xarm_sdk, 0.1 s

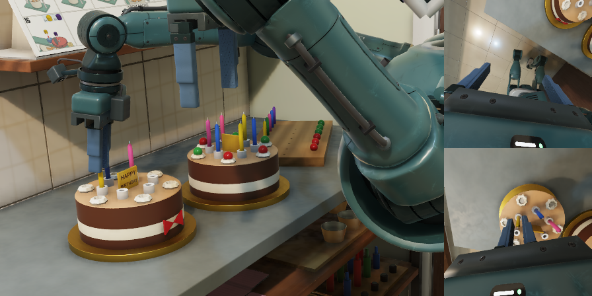R 573 41 137, 14 2 -99, 17 -99 0, 18. L 307 173 287, 0 0 -100, 0 -100 0, 110. Base. Camera -16 891 427, 39 -88 -27, -92 -38 -6
right.set_servo_cartesian([572.9, 40.7, 136.5, 179.8, -8.1, 9.6])
right.set_gripper_position(136)
left.set_servo_cartesian([307.2, 172.9, 287.4, 180.0, 0.0, 0.0])
left.set_gripper_position(850)
base.move(0.0, 0.0, 0.0)

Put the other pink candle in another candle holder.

right.set_servo_cartesian([572.9, 40.7, 141.5, 179.9, -8.1, 9.7])
left.set_servo_cartesian([307.3, 172.8, 287.4, 180.0, 0.0, 0.0])
base.move(-0.1, -0.1, 0.0)
